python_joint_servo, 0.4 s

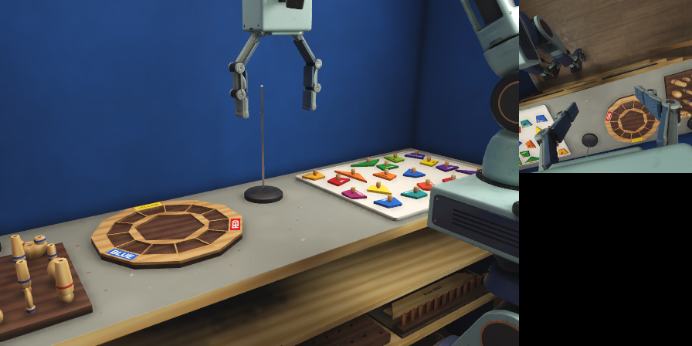R joints -5 27 77 96 -27 79 87, 239 397 330, 0 0 -100, 2 100 0, 120. Torso joints 359. Base. Camera -365 811 448, 81 -51 -30, -53 -85 -2
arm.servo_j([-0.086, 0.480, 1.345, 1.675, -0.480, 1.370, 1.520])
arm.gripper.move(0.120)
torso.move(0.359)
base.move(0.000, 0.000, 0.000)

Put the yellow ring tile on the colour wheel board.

arm.servo_j([0.367, 0.347, 1.542, 1.892, -0.393, 1.250, 1.413])
arm.gripper.move(0.052)
